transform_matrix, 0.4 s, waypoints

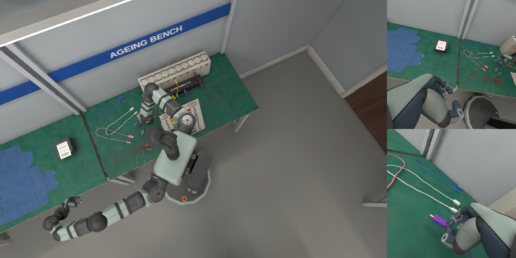R 471 -202 843, 14 20 -97, 83 -55 1, 0, tips 15 30 90, 16 44 92, 6 37 54, -8 35 49. L 448 423 1145, -54 -60 -59, -81 18 56, 10, tips 14 -23 90, 15 -56 91, 5 -37 62, -9 -34 55. Base. Camera -112 181 2523, 10 -28 -95, -91 -40 2
right matrix: 0.535 0.833 0.143 0.471 0.808 -0.553 0.201 -0.202 0.247 0.008 -0.969 0.843; gripper: 0.000; thumb: 0.015 0.030 0.090; index: 0.016 0.044 0.092; middle: 0.006 0.037 0.054; ring: -0.008 0.035 0.049
left matrix: 0.230 -0.807 -0.543 0.448 -0.783 0.178 -0.596 0.423 0.577 0.563 -0.592 1.145; gripper: 0.010; thumb: 0.014 -0.023 0.090; index: 0.015 -0.056 0.091; middle: 0.005 -0.037 0.062; ring: -0.009 -0.034 0.055
base: 0.000 0.000 0.000

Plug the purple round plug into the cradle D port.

right matrix: 0.838 0.509 0.198 0.475 0.497 -0.861 0.112 -0.254 0.227 0.005 -0.974 0.926; thumb: 0.016 0.038 0.086; index: 0.018 0.036 0.087; middle: 0.006 0.038 0.053; ring: -0.008 0.036 0.048
left matrix: 0.230 -0.808 -0.543 0.448 -0.784 0.177 -0.595 0.423 0.577 0.563 -0.592 1.145; index: 0.014 -0.056 0.091
